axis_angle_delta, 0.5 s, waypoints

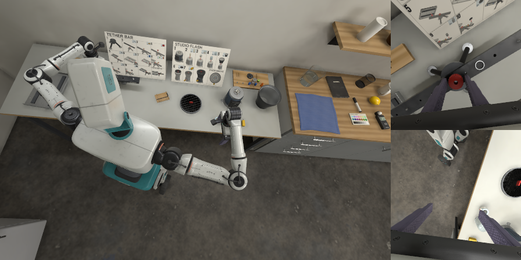R 329 -430 253, 0 0 -100, 90 43 0, 128. L 461 451 150, 0 0 -100, -11 -99 0, 49. Base. Camera -97 -305 1218, 37 2 -93, 35 -93 12

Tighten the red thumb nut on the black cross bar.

left position: 0.0 0.0 0.0; rotation: 0.01 0.00 1.00 40.4
base: 0.0 0.0 0.0
